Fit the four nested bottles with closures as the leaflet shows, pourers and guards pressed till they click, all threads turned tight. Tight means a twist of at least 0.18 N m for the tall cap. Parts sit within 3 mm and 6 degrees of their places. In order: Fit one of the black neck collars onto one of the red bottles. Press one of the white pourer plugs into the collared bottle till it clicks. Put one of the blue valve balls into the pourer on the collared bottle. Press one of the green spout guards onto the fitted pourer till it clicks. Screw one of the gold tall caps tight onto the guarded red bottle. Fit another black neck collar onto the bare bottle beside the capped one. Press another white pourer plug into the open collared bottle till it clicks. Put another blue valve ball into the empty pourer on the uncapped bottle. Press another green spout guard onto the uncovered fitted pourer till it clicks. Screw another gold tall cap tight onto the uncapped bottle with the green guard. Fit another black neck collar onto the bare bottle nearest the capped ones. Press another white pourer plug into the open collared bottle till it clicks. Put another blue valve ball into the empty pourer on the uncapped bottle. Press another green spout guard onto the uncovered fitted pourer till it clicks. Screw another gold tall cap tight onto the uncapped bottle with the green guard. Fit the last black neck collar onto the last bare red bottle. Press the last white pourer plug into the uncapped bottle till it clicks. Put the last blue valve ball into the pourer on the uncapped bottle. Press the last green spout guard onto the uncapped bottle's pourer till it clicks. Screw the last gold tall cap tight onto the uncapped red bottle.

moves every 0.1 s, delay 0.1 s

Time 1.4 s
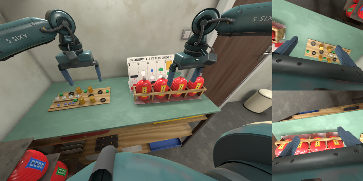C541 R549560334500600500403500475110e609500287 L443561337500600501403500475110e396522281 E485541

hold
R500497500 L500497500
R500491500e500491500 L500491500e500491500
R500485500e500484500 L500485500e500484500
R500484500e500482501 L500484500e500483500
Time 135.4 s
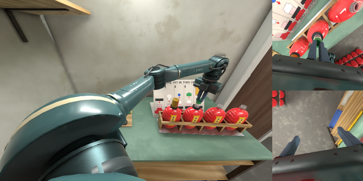C533 R614562217501600501445500583110e589501146 L593584357501600501554500416009e521541342 E556532

L500520500
L500522501
hold
hold
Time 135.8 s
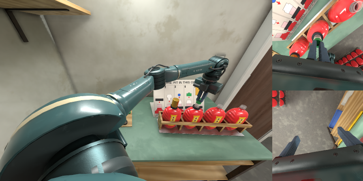C533 R614562218501600501445500583110e589501147 L594584357502600501554500416009e521541342 E556532

hold
L500513500
L500506500499500502510
L500504501
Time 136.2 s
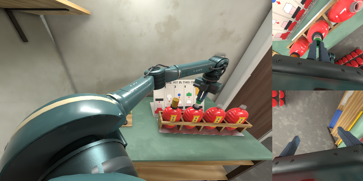C533 R613562217500600501445500583110e589501146 L593583357501600501554500416010e520540341 E556532

hold
hold
L500502500
L500496500500500500500
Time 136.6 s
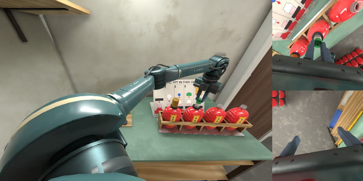C533 R613562217500600501445500583110e589501146 L593583357500600500554500416018e521540341 E556532

L497489501500500500530
L484480504500499500500
L468477508500498500500
L455483513500497500500
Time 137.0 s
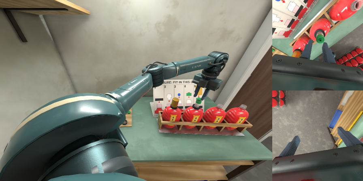C533 R613562217500600501445500583110e588501146 L586577358500600501555500416038e514538345 E556532

L449491514500496500500
L447499514500495500500
L447504514499495500500
L448508514499495500500
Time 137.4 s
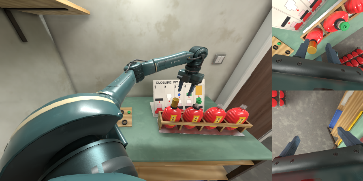C533 R613562217500600501445500583110e588501146 L565575364501600501560500420048e492540355 E556532

L448511514499496501500
L448513514500496501500
L449515514500495501500
L449516514500495500500
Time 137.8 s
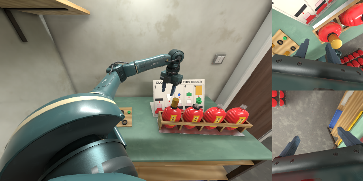C533 R613562217500600501445500583110e588501146 L543580370501600501565500424048e471543358 E556532

L450517514499496500500
L450519514499496500500
L451520513500495501500
L451521513500495501500
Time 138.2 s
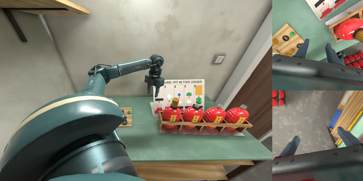C533 R613562217500600501445500583110e589501146 L522588376501600500570500429048e450545354 E556532

L451522513500495500500
L452522513500496500500
L452523513500496500500
L453524513500496500500
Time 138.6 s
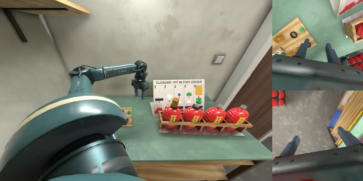C533 R613562217500600501445500583110e589501146 L501597382501600500574500433048e434543348 E556532

L453525513500495500500
L453525513500495500500
L454526513500495500500
L453527513500496501500e482496486
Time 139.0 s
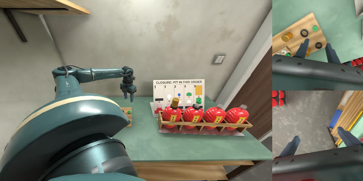C533 R613562217500600501445500583110e589501146 L484607386501600500578500438048e426541342 E556532

L454527512500496501500
L455527512500495500500
L455528512500495500500
L458526512501495500500
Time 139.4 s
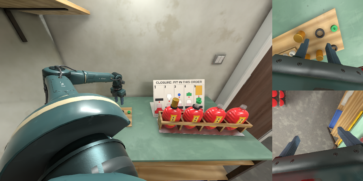C533 R613562217500600501445500583110e588501146 L462620392500600500583500444048e419539337 E556532

L463524510501496500500
L473520507500497500500
L482515505500497500500
L491508503
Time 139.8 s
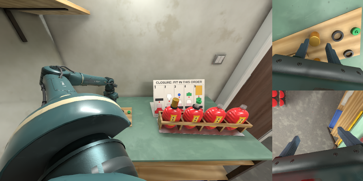C533 R613562217500600501445500583110e589501146 L450629396501600500586500449048e419539336 E556532

hold
hold
hold
hold
L500507500
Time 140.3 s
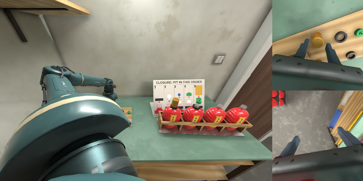C533 R613562217500600501445500583110e588501146 L449629396501600501586500449048e419539336 E556532

L500515501
L501518501
L501515500
L500510499
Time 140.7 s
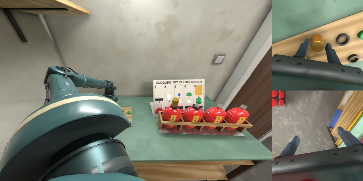C533 R613562217500600500445500583110e588501146 L449635396500600501586500449048e421540339 E556532

L500507500
L500504500
L500503500
hold
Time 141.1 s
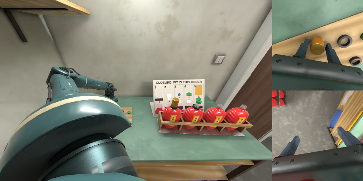C533 R613562217500600501445500583110e588501146 L450638396501600501586500449048e422541339 E556532

hold
L500500500500500500482
hold
hold
hold
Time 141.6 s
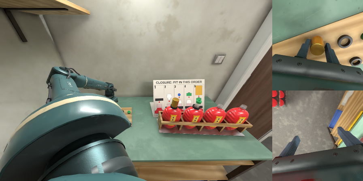C533 R613562217500600501445500583110e588501146 L450638396501600501586500449035e422541339 E556532

hold
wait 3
L500487500
L502474500
L512465497500496500500e489496490
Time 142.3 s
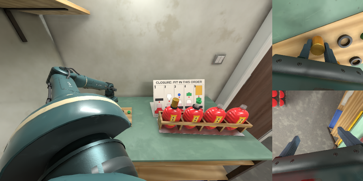C533 R613562217500600500445500583110e588501146 L449634396500600501586500449035e420539338 E556532

L524463493500492500500e492499493
L532462491500487500500
L535462490499483500500
L538464490499481500500
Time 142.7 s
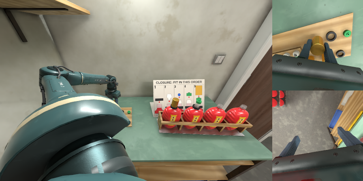C533 R613562217500600501445500583110e589501146 L460619393500600501592500462035e418538335 E556532

L541465490500480500500
L542466489500480500500
L542467488500480500500
L543469488499481500500
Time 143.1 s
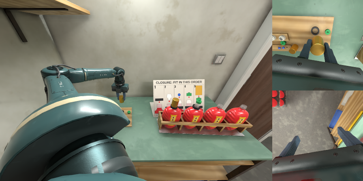C533 R613562217500600500445500583110e589501146 L477604389500600501599500489035e422539339 E556532

L544471488499481500500
L546473488500480500500
L546475487500480500500
L547476487500480500500
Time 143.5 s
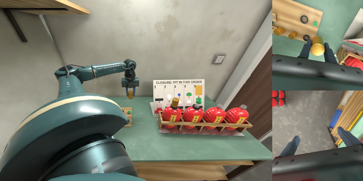C533 R613562217500600500445500583110e589501146 L496591383500600501598500518035e432542347 E556532

L548478487500480500500
L549480487500481499500
L550481487500481499500e542501516
L550482487500480500500e544498514
